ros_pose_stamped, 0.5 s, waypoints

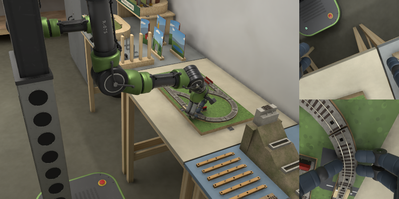R 509 -184 876, 2 1 -100, -92 -39 -2, 16, tips 0 -17 129, 12 16 131, -12 16 131. L 262 270 974, 0 1 -100, 50 87 0, 116, tips 0 67 145, 12 -66 146, -12 -66 146. Base. Camera -168 -1045 1663, 38 74 -55, 90 -43 4
right_pose: {position: {x: 0.5085, y: -0.1843, z: 0.8763}, orientation: {x: -0.834, y: 0.552, z: -0.005, w: 0.011}}
right_gripper: {position: 0.0157}
right_thumb: {thumb_x: 0.0000, thumb_y: -0.0169, thumb_z: 0.1294}
right_index: {index_x: 0.0115, index_y: 0.0160, index_z: 0.1308}
right_middle: {middle_x: -0.0115, middle_y: 0.0158, middle_z: 0.1314}
left_pose: {position: {x: 0.2622, y: 0.2696, z: 0.9741}, orientation: {x: -0.259, y: -0.966, z: -0.002, w: 0.002}}
left_gripper: {position: 0.1159}
left_thumb: {thumb_x: 0.0000, thumb_y: 0.0670, thumb_z: 0.1454}
left_index: {index_x: 0.0115, index_y: -0.0660, index_z: 0.1465}
left_middle: {middle_x: -0.0115, middle_y: -0.0660, middle_z: 0.1461}
base: {forward: 0.0000, left: 0.0000, turn_left: 0.000}

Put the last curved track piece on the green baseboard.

right_pose: {position: {x: 0.4964, y: -0.1926, z: 0.9172}, orientation: {x: -0.849, y: 0.528, z: -0.004, w: 0.011}}
right_gripper: {position: 0.0364}
right_thumb: {thumb_x: 0.0000, thumb_y: -0.0270, thumb_z: 0.1294}
right_index: {index_x: 0.0115, index_y: 0.0261, index_z: 0.1308}
right_middle: {middle_x: -0.0115, middle_y: 0.0263, middle_z: 0.1312}
left_pose: {position: {x: 0.2623, y: 0.2696, z: 0.9742}, orientation: {x: -0.259, y: -0.966, z: -0.002, w: 0.002}}
left_gripper: {position: 0.1161}
left_thumb: {thumb_x: 0.0000, thumb_y: 0.0668, thumb_z: 0.1455}
left_index: {index_x: 0.0115, index_y: -0.0658, index_z: 0.1465}
base: {forward: -0.0001, left: 0.0000, turn_left: 0.000}
